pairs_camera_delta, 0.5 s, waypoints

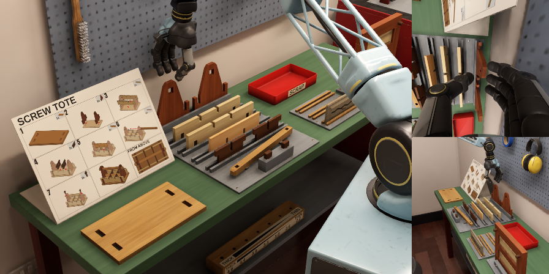R -100 -206 1890, -16 80 58, -70 -51 50, 26, tips 0 -26 176, 30 23 178, 0 23 178, -30 23 178. Camera 1043, 0 -84 -54

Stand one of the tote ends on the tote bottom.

position x=-13 y=-3 z=+14 rotation rx=+0.3 ry=-0.1 rz=+0.1 grip=-1 thumb thumb_x=+0 thumb_y=+0 thumb_z=+0 index index_x=+0 index_y=+0 index_z=+0 middle middle_x=+0 middle_y=+0 middle_z=+0 ring ring_x=+0 ring_y=+0 ring_z=+0
